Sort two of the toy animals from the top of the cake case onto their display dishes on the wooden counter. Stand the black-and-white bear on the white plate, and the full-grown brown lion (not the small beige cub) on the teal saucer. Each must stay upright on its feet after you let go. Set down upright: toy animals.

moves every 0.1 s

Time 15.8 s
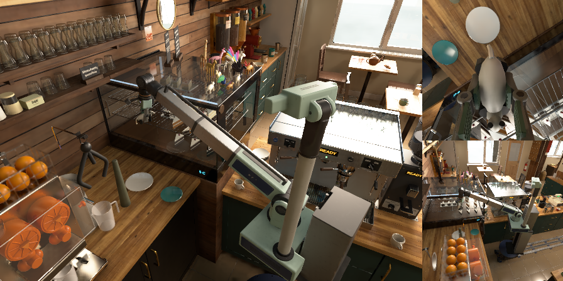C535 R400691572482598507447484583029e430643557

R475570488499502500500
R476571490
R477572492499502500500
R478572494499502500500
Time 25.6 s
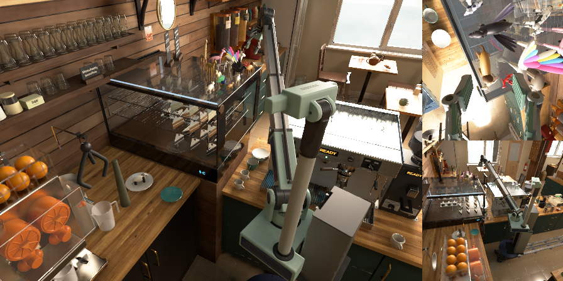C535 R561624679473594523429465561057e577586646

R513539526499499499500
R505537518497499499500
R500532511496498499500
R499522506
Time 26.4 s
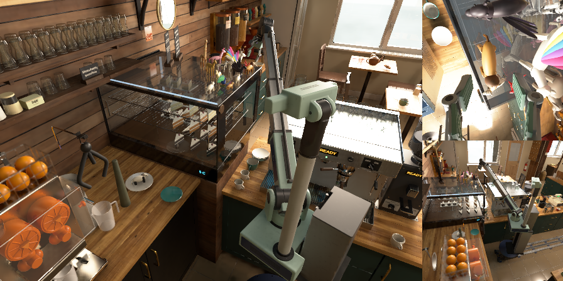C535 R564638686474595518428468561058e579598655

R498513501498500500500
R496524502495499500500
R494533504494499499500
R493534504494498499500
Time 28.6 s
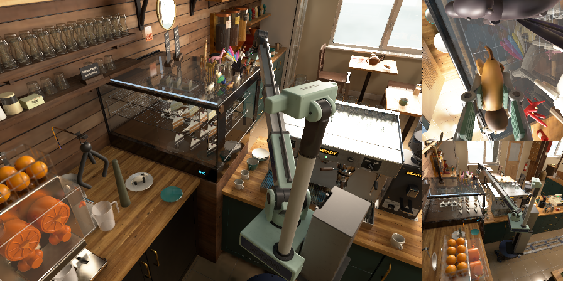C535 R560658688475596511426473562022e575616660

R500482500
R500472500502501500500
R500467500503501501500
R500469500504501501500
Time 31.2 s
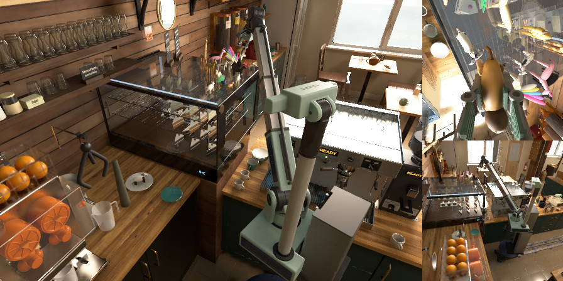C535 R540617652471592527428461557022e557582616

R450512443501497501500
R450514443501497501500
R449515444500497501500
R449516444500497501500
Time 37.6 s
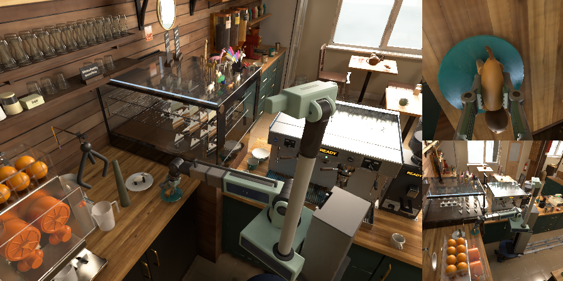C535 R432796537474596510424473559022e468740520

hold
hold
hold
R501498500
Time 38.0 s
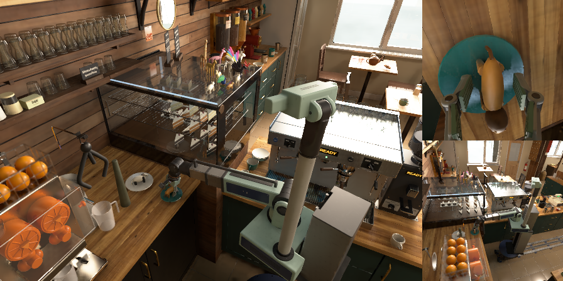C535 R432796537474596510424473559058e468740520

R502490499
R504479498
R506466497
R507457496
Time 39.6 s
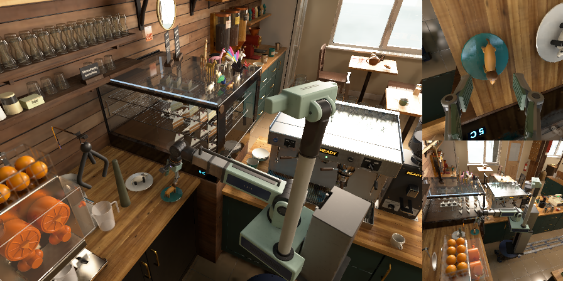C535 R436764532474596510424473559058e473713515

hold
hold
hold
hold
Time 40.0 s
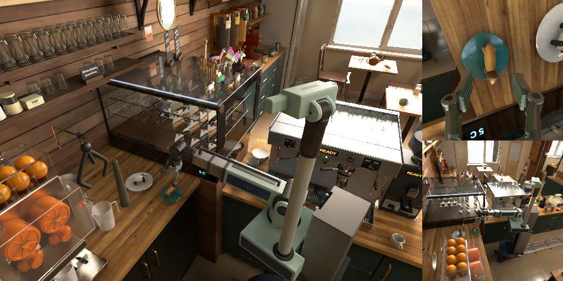C535 R436764532474596510424473559058e473713515

hold
hold
hold
hold
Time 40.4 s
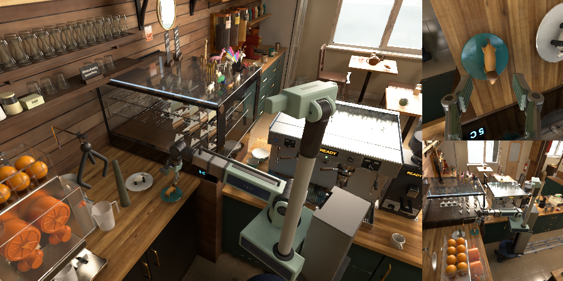C535 R436764532474596510424473559058e473713515

done
